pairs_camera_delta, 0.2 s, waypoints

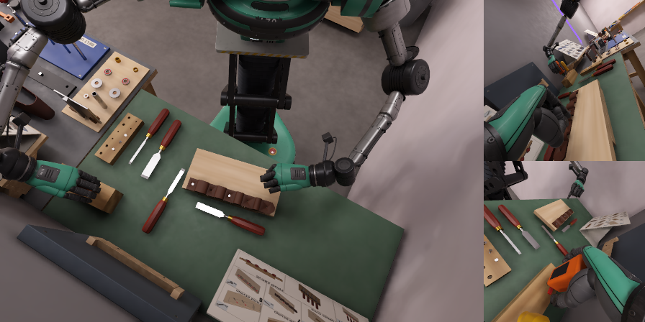R -432 60 765, -6 34 94, 98 19 -1, 69, tips 15 4 124, 21 88 125, 4 88 125, -13 88 121, -27 90 109. L 71 52 836, -54 28 80, 84 17 51, 0, tips 21 -44 81, 18 -48 125, 6 -44 74, -10 -40 66, -22 -39 60. Base. Camera 1732, 4 -33 -94

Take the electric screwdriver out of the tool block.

R: position x=-1 y=+1 z=+0 rotation rx=+0.0 ry=+0.0 rz=+0.1 grip=-11 thumb thumb_x=+0 thumb_y=+0 thumb_z=+0 index index_x=+0 index_y=-12 index_z=+0 middle middle_x=+0 middle_y=-12 middle_z=+0 ring ring_x=+0 ring_y=-12 ring_z=+0 little little_x=+0 little_y=-13 little_z=+0 | L: position x=+0 y=+0 z=+0 thumb thumb_x=+0 thumb_y=+0 thumb_z=+0 index index_x=-1 index_y=+0 index_z=+0 ring ring_x=+0 ring_y=+0 ring_z=+0 little little_x=+0 little_y=+0 little_z=+0 | base forward=+0 left=+0 turn_left=+0.0
